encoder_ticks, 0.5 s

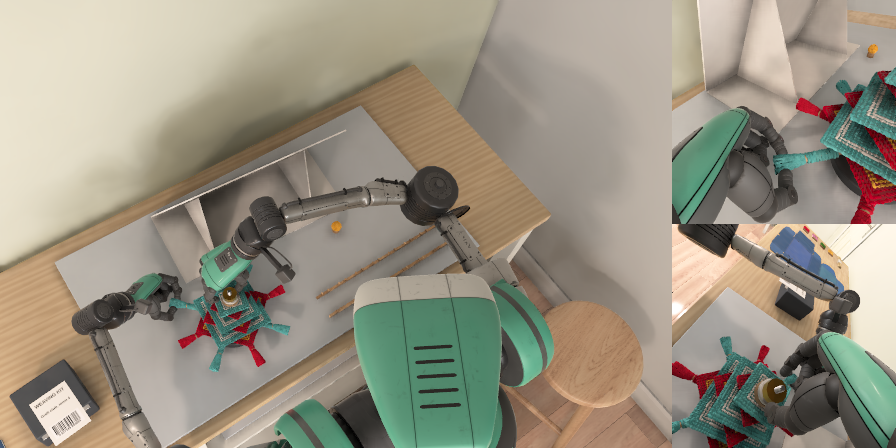R joints 110 10 -82 87 102 -64 -9, 455 166 979, 0 -2 -100, 7 100 -2, 21, tips 15 21 125, 15 72 125, 6 43 74, -10 40 66, -22 39 60. L joints 49 47 -20 82 96 -86 -15, 542 245 843, -37 -43 -82, -77 64 1, 5, tips 15 -30 108, 19 -57 109, 6 -45 63, -10 -43 55, -22 -42 51. Torso joints 166. Base. Camera -45 374 2261, 35 -33 -88, -57 -82 8
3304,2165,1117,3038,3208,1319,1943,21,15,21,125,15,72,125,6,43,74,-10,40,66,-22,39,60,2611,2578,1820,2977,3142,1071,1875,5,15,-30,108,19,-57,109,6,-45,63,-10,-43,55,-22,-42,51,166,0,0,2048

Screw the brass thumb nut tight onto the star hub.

3243,2033,1198,2780,3371,1083,1397,17,15,21,125,15,63,126,6,43,74,-10,40,66,-21,39,59,2611,2577,1819,2977,3142,1071,1875,0,15,-37,102,21,-41,99,6,-45,63,-10,-44,55,-21,-41,51,167,0,0,2048
